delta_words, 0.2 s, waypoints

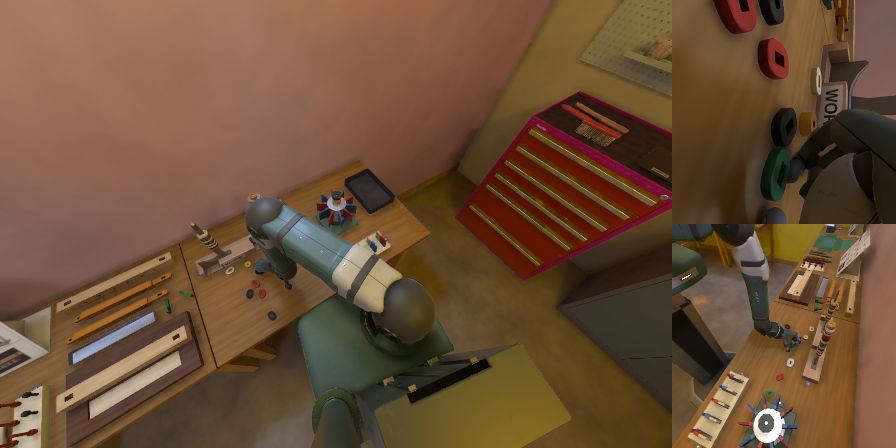R -296 977 420, -3 80 60, -100 0 -5, 15, tips 17 25 106, 18 66 107, 7 43 72. Base. Camera 978, 0 84 54, 100 0 0

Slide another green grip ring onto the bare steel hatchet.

R right 1 away 1 tipaway 3 ccw 2 open 14t499491501i498512500m500500503 B500500500
